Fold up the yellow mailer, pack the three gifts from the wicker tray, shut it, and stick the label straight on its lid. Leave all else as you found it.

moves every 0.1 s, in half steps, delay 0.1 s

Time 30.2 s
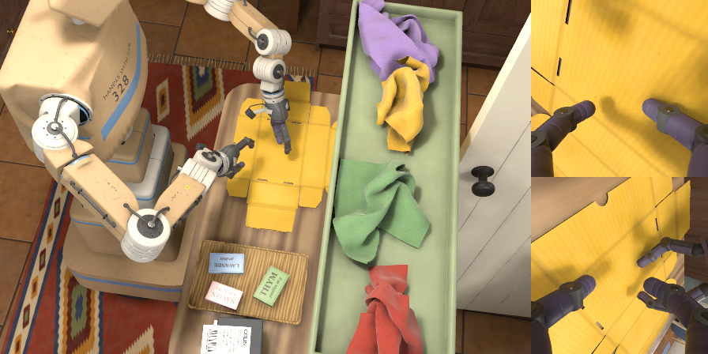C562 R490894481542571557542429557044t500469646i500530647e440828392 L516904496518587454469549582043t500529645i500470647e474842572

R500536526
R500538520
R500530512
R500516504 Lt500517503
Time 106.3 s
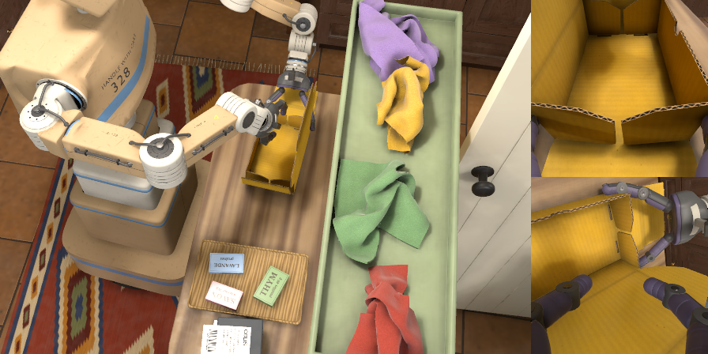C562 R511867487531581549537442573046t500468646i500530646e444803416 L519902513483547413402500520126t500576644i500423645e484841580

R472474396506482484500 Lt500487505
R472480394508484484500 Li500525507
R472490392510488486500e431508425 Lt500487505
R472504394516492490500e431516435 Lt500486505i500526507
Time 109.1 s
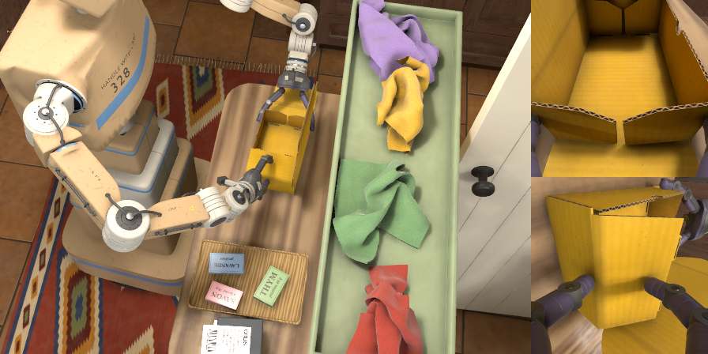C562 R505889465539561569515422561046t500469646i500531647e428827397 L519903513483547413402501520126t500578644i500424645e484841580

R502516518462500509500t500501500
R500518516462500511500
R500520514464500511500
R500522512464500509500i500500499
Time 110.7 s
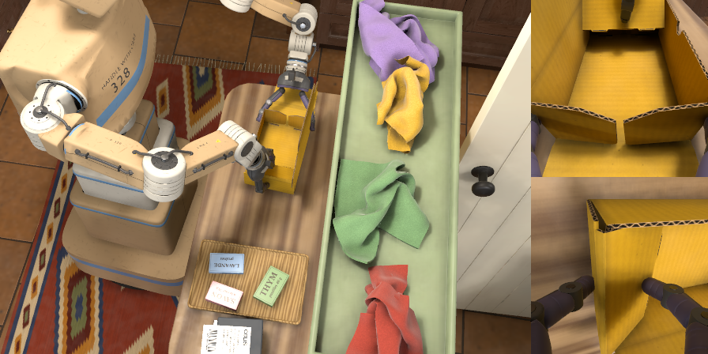C562 R506899468527594523523471593042t500470645i500528646e447814421 L519902513483547413402501520126t500579643i500424645e484841580

R496516502486502496500 Lt500501499i500499499
R498518502482500500500t500504499i500494499 Lt500503498i500497498
R498518500480500504500t500507498i500491498 Lt500505497i500497498
R496518498478500504500t500507498i500491498
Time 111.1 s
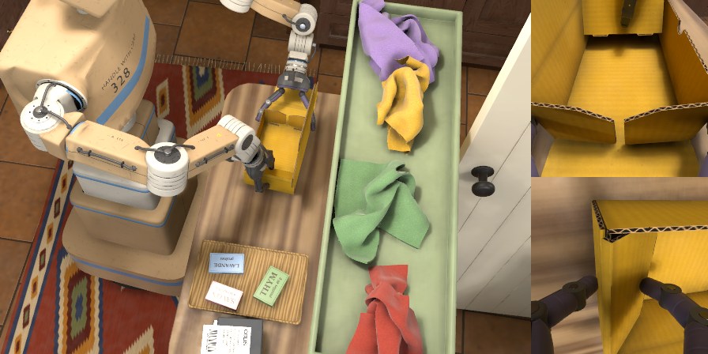C562 R506902468527595512523481595034t500474645i500524645e450813428 L519903513483547413402500520126t500583641i500419642e484842580

R496518498476500504500t500508498i500491498
R496516498478500504500t500507499i500492499
R496512496484500504500t500507499i500492499 Lt500498501
R496508494t500508499i500492499 Lt500496502
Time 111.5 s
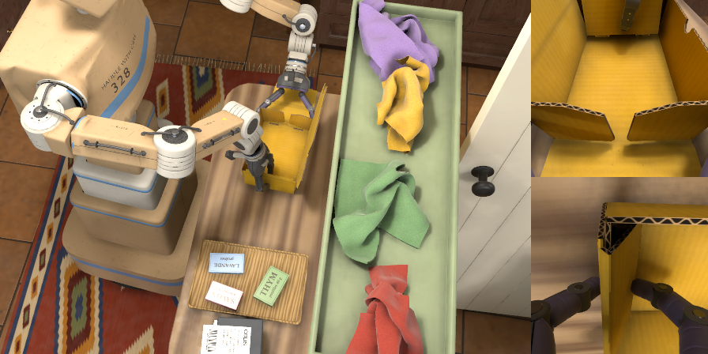C562 R506904467524597497524497597019t500480644i500516644e453814438 L518903513483547413402500520126t500587639i500416641e484842580

R494508492500502500500t500509498i500491498 Lt500492504i500510504
R492508488506500498500t500509498i500489497 Lt500488506i500518507
R490508486512500498500t500509497i500486495 Lt500483507i500528509
R492506490510500498500t500508498i500483494 Lt500481508i500531510
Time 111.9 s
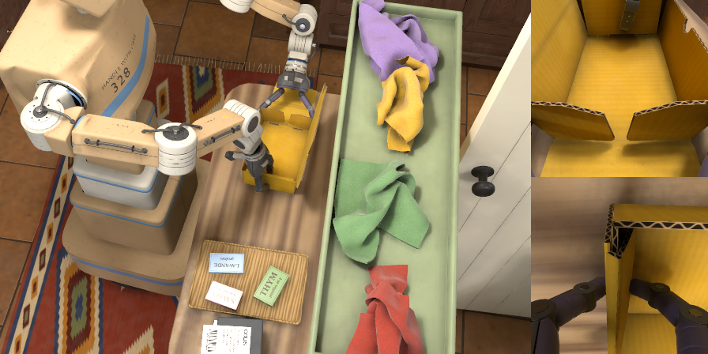C562 R505905466524597497524497597014t500485643i500515644e452814435 L518903513482547413402500520126t500584640i500417641e484842580

R494506494506500498500t500508498i500481493 Lt500481508i500531509
Rt500508498i500480492 Li500531509
Rt500510497i500479491 Li500530508
Rt500511496i500478490 Lt500483507i500528509
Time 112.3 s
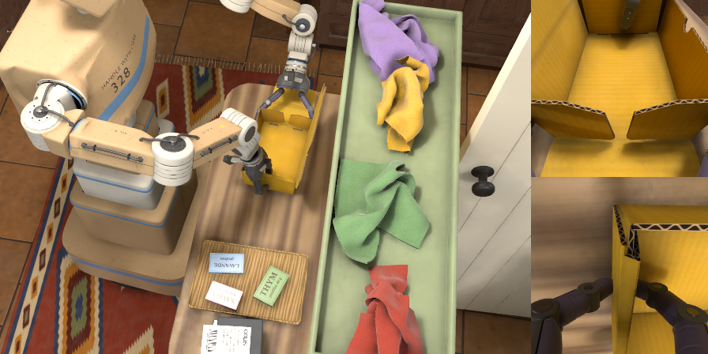C562 R505905465526597502524491597008t500488643i500513645e451814430 L518903513482547414402500520126t500583640i500419642e484842580

R496504498t500512495i500477489 Lt500484506i500526508
Rt500513495i500476488 Lt500485506i500524508
Ri500475487 Lt500486506i500523508
Rt500514494i500474486
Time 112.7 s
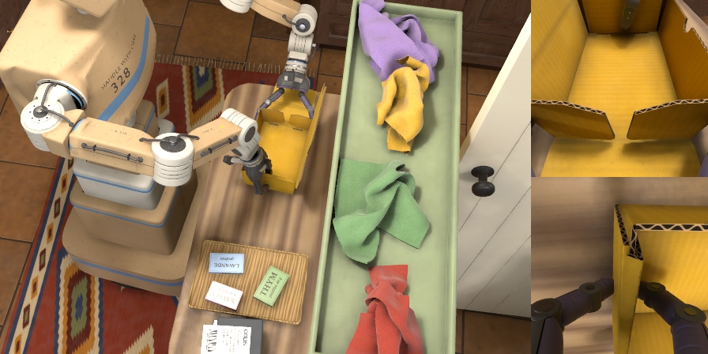C562 R505905465526597502524491597006t500489643i500512645e451814430 L518903513482547414402500520126t500583640i500419642e484842580

Rt500515494i500473485
Rt500515493i500472484
Rt500516492i500471483
hold
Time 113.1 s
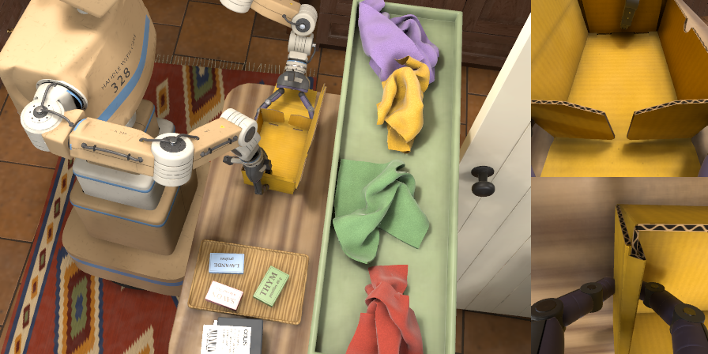C562 R505905465526597502524492597004t500490643i500511645e451814430 L518903513482547414402500520126t500583640i500419642e484842580

Rt500517492i500470482
Ri500469481 Lt500487506i500522508
Rt500518491i500468480 L496500504t500483507i500530509
R496504502498500502500i500467479 L498498516t500471509i500548509
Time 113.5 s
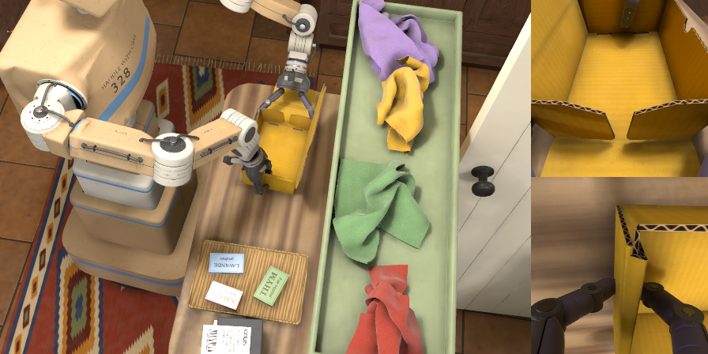C562 R505905465526597502524491597003t500491643i500510644e451814430 L518903513482547414402500520126t500583640i500419642e484842580

R498504502t500519490i500466477 L502494530t500466510i500555508
Ri500464476 L501488544i500555507
Ri500461473 L495484548t500467509i500555507e503498540
R496504482496502500500t500518488i500460474 L489476540t500465509e493514556
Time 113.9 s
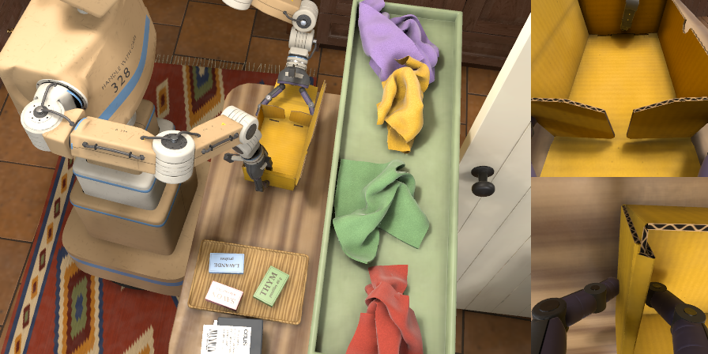C562 R505905468525597503523491597003t500496642i500515645e451815432 L519902518482547413402500520126t500581642i500421643e484842585

Ri500458473 L482468528500502498500t500460508i500558504e483530564
R496506478 L480464528e477534566
L478464528502504496500t500461507e481522556
L478464526t500462506e487508546
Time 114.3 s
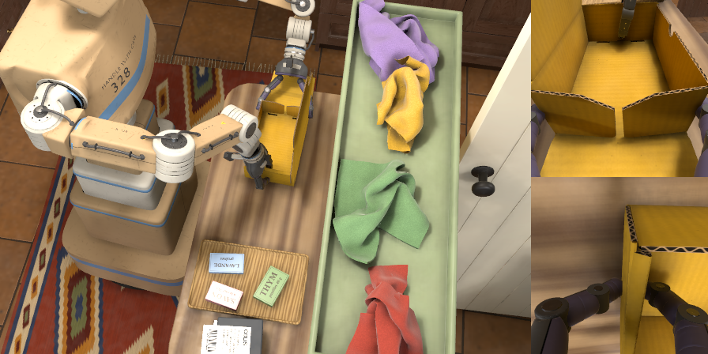C562 R505905468525597503523491597003t500496641i500515645e451815432 L516896521483547413402501520126t500574646i500426646e479850598

Rt500521487i500461476 L478458508498506492500t500472499i500544494e493500534
Rt500523486i500463477 L478452488500512482500t500477492i500536478e498492524
Rt500522487 L484454480500514478500t500471485e506484514
Rt500522486 L488476486500510486500t500475486i500522483
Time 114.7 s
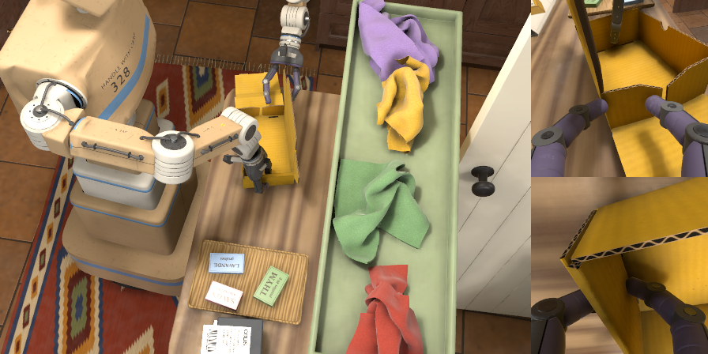C562 R504905465525597502523493597003t500492643i500512645e451814432 L513886523483550415404511525013t500524647i500495640e477849605

Rt500524485i500464477 Lt500505502i500476511
R498504500 Lt500515506i500471513
R498502500500500500500 L498500500500500500500t500515505i500472511
hold
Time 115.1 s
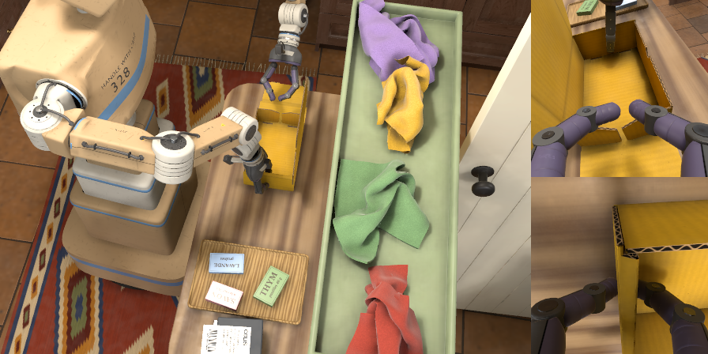C562 R505905465525597501524493597002t500493642i500512645e451814432 L513884522483550415405515528026t500524646i500481645e477849605

hold
L496502500
hold
L498500494500502496500
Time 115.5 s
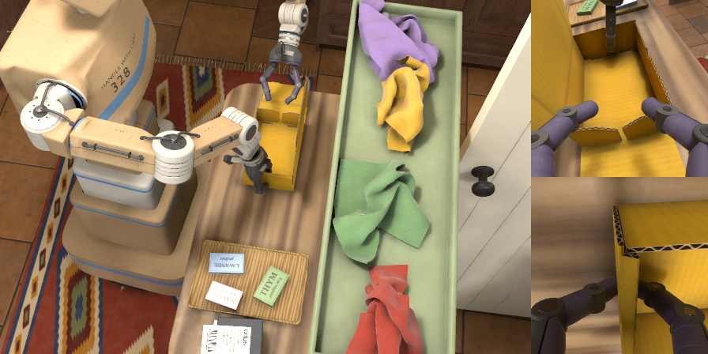C562 R505905465525597501523493597002t500493642i500512645e451814432 L513884522483550415405515528040t500529646i500472646e477849605

L498494472502508484500e512486490
L497490452504514472500e518476486
L499488446504516468500e520470482
L499486446502516468500e520470478
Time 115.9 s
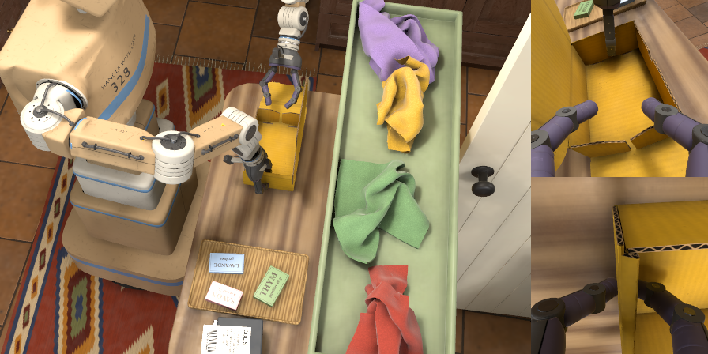C562 R505905465525597501523493597002t500493642i500512645e451814432 L513883516484553417409525534040t500529646i500472646e479847604

L499486446501516466500e518476470
L499488444501516466500e515480464
L499488444501516466500
L499488446503516466500
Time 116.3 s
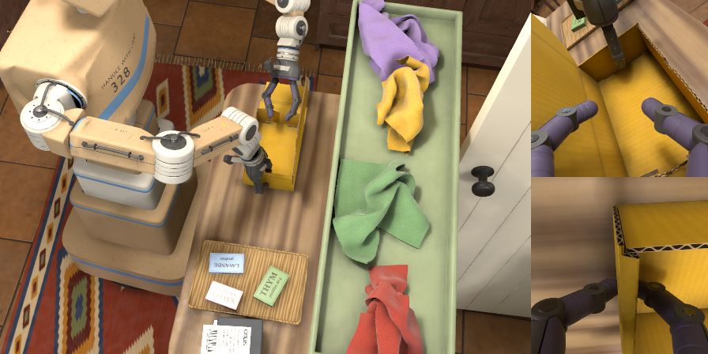C562 R505905465525597501523493597002t500493642i500512645e451814432 L513880504487558420423545545040t500529646i500472646e483842598

L499486444503516466500
L499488444503516466500
L499488444503516466500
L497488444501516466500
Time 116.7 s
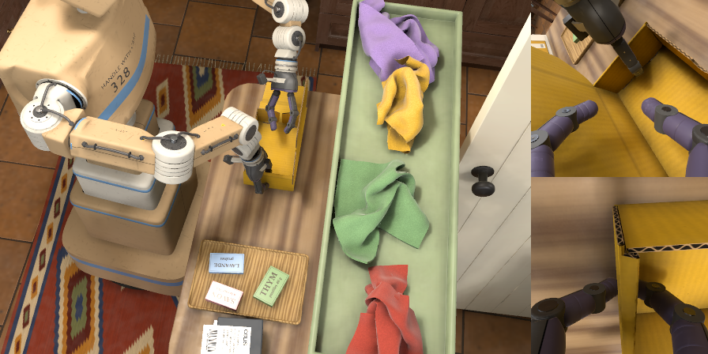C562 R505905465525597501523493597002t500493642i500512645e451814432 L514878492493562422443561555040t500529646i500472646e485838589

L497490446501516466500
L497492446503516466500
L497494444503516466500
L497498444501516466500
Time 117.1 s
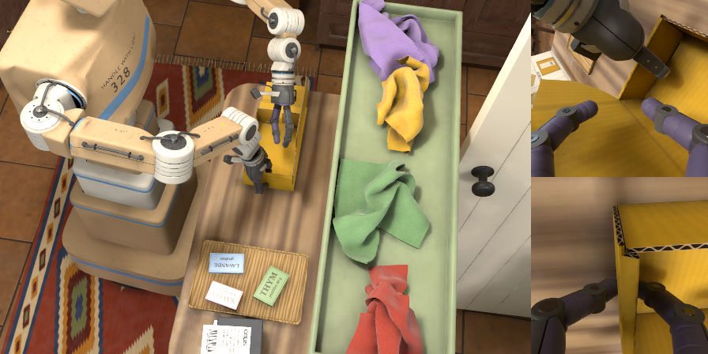C562 R505905465525597501523493597002t500493642i500512645e451814432 L514876480499565424468572562040t500529646i500472646e486834579

L497504446501516466500
L497508446503516466500
L497510446504516468500
L495516452502514470500
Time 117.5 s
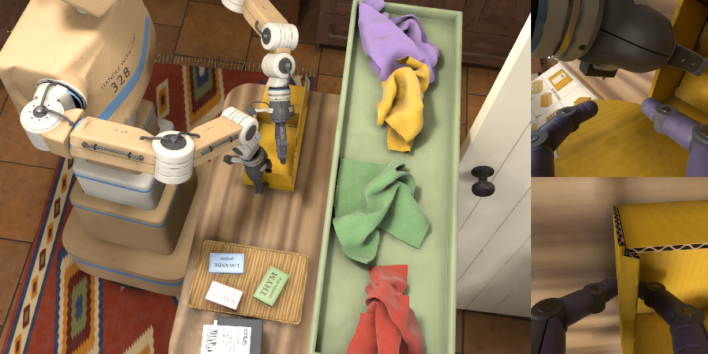C562 R505905465525597501523493597002t500493642i500512645e451814432 L514876466507566425498575566040t500529646i500472646e485830566

L496526472500508482500
R498502500 L496532492500502494500
L498520502
hold
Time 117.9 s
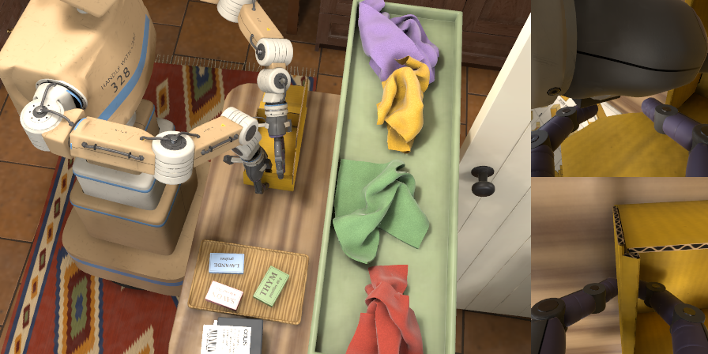C562 R505905465525597501523493597002t500493642i500512645e451814432 L514881460510566425510574566040t500529646i500472646e483832563

hold
L498502502
hold
R498502500500498500500 L496504502
R498502500500490500500 L494514502
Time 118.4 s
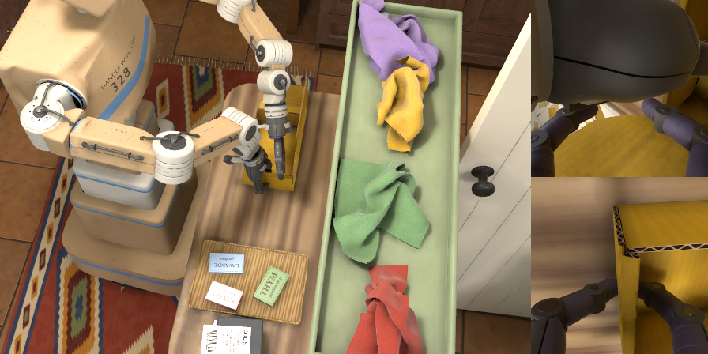C562 R505905465525597502523493597002t500493642i500512645e451814432 L514882461510566425510574566040t500529646i500472646e483833563

R498502500500486498500 L494524504
R498502500502490498500t500520487i500467481 L496526504
R498502500504496500500t500522486i500466479 L498526506
R498502500508500500500t500516491i500473486 L498526508
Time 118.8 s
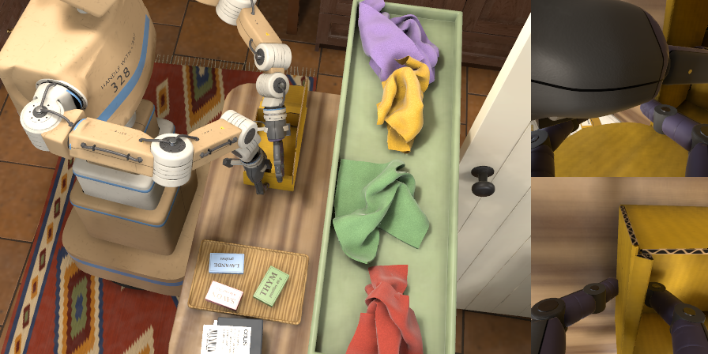C562 R505905465525597505516491598002t500493642i500512645e451814429 L513886461510565425510574566036t500525645i500472646e482835563

R498502500512500498500t500511495i500481492 L498528508
R498502500512500498500t500508496i500486494 L498530506t500510503
R498502500508500498500i500485494 L498532504t500514504
Rt500512494i500480491 L498534504t500519506
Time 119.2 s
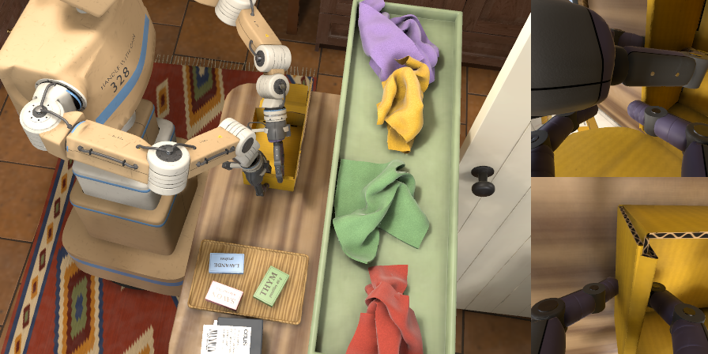C562 R505905465527596512516484597004t500493642i500513646e449815425 L514889462510565425510575566024t500513641i500472646e482837564

Rt500515492i500476488 L496534504t500525507
R498502502502500500500t500518490i500472485 L496532504t500530508
Rt500520488i500469482 Lt500536509
Rt500522485i500465478 L496528504t500540509
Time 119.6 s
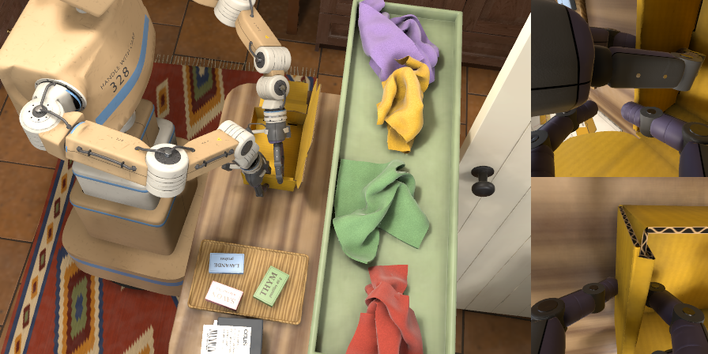C562 R504905465527595513516482597003t500493642i500512646e449816424 L514890462510565424510575566021t500510639i500472646e482838564

Rt500523484i500464476 Lt500544508
Rt500520488i500467480 Lt500548507
Rt500514493i500475487 Lt500551506
Rt500508497i500483493 Lt500551506
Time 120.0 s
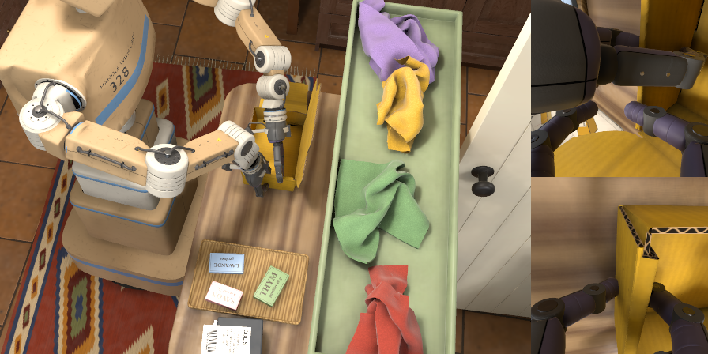C562 R504905465527595513516482597002t500493641i500512646e449816424 L514889462510565424510575565025t500513640i500472646e482837564

Rt500505498i500488495 Lt500551505
Rt500503499i500492497
Rt500502500i500495498 Lt500550504
Rt500501500i500496498
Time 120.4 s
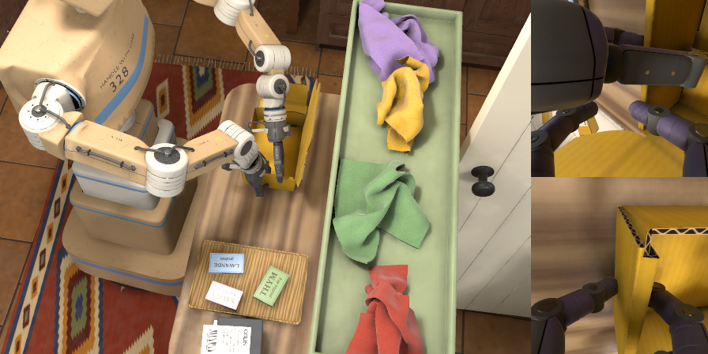C562 R504905465527595513516482597005t500492643i500513647e449816424 L514889462510565424510575565028t500517641i500472646e482837564

Rt500500501i500497498
Rt500499501
Ri500498499
Rt500499500
hold
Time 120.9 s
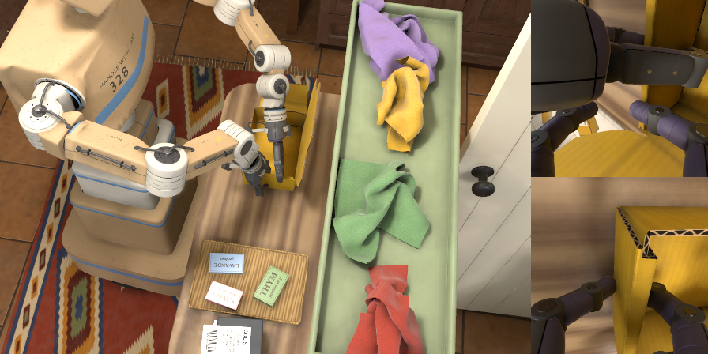C562 R504905465527595513516482597007t500489644i500513646e449816424 L514889462510565424510575565029t500517641i500472646e482837564

Rt500501500
Rt500501500
hold
R502502498
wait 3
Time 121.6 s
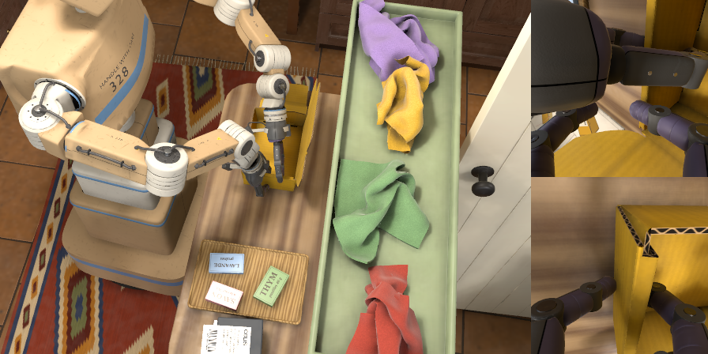C562 R505905465527596513516482597007t500489644i500513646e449816424 L514888462510565424510575565029t500517641i500472646e482837564

R496504500498500500500i500499500
R494504500496500500500t500499500i500501500
R494498502496498500500t500497500i500502500
R496488502496500502500t500495500i500504500
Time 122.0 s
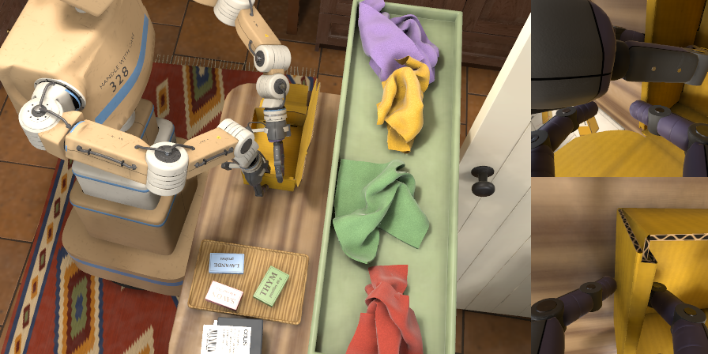C562 R504905465527596511515485598010t500488644i500515647e449815425 L514888462510565424510575565029t500517641i500472646e482837564

R500462500
R500436500500500500500t500497501i500503500
R498420498504498498500t500497501i500502500
R496420498508500500500t500497501
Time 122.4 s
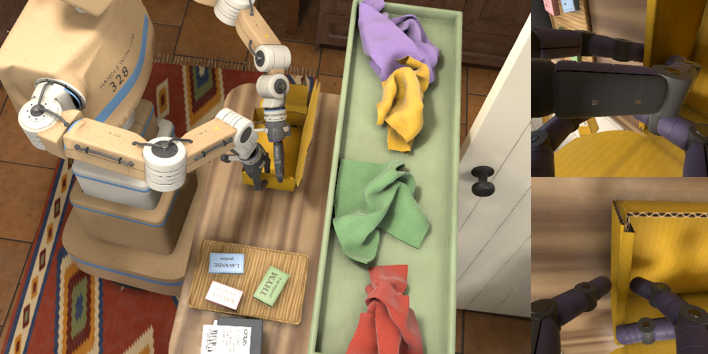C562 R504892465527596511515484598018t500484645i500518646e448808423 L514888462510565424510575565029t500518642i500472646e482837564

R488446498520500498500t500497501i500501500
R478476500530500498500e465498433
R482494504530498498500
R490500512528498500500
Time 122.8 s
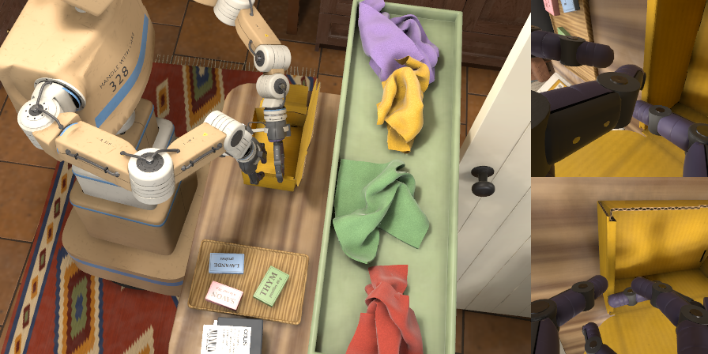C562 R501884466529592528515467593021t500481646i500519646e442806412 L514888462510565424510575566029t500518642i500472646e482836563

R492504518526498502500
R494506518522498502500
R496516512514498500500
R498528502
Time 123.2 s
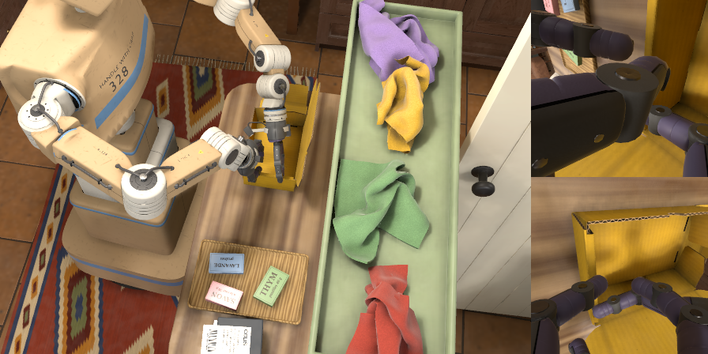C562 R500885470528587541514454588021t500481646i500519646e440810408 L514888462510565424510575566029t500518642i500472646e482837563

R498532498
R498530496
R498528496
R498528494t500494502
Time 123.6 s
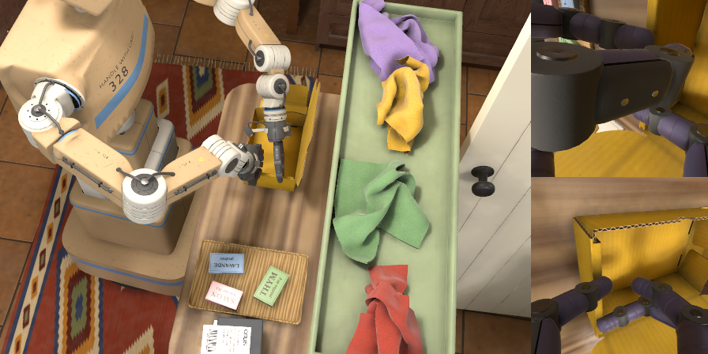C562 R499890470528586542513453587014t500488643i500519646e439814407 L514888462510565425510575566030t500518642i500472646e482836563

Rt500490504
Rt500486506
R498518500t500483507
Rt500481507
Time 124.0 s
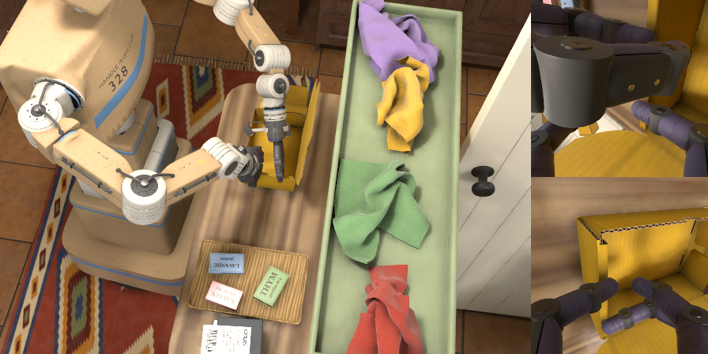C562 R499891469528586542513453587011t500491641i500519646e439815407 L514888462510565425511575566030t500519642i500472646e482836563

Rt500479508
Rt500477508
Rt500475508 L496540504t500552501i500495500
Rt500473508 L496530504t500560497i500487500
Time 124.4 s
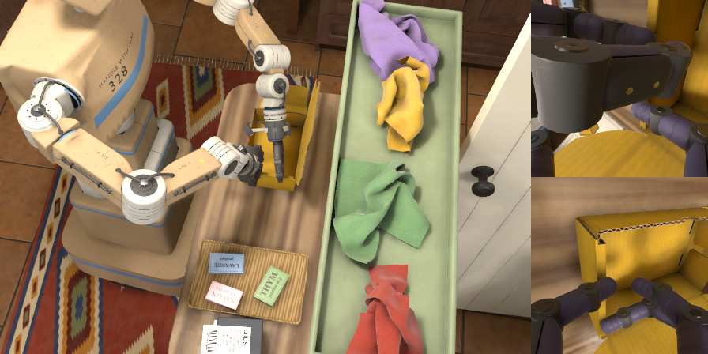C562 R499890469528586542513453587013t500489643i500519646e439815407 L514888462510565425511575566031t500519642i500472646e482836563

Rt500472507 L498518504t500559497
Rt500470507 L498512510t500555497
Rt500468507 L500508516
R498518500t500466507 L500502518
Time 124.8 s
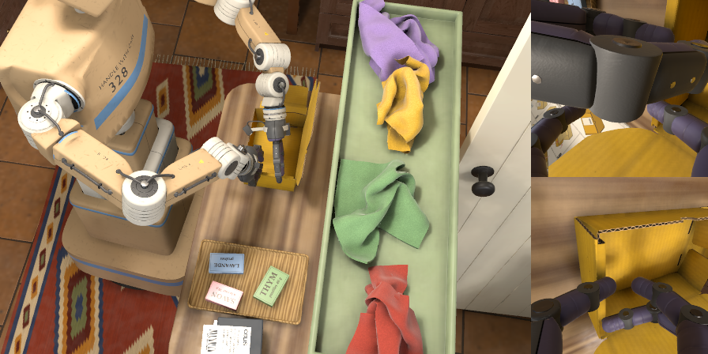C562 R499890470528586543513452587014t500489643i500519646e439815407 L513885461510565424511575565059t500535644i500460646e482835563

R498514504t500465507 L502492518
R498506506 L500456508t500494501
R498496504t500469505 L498446514t500471505
R498484500 L493458544500496502500t500469505
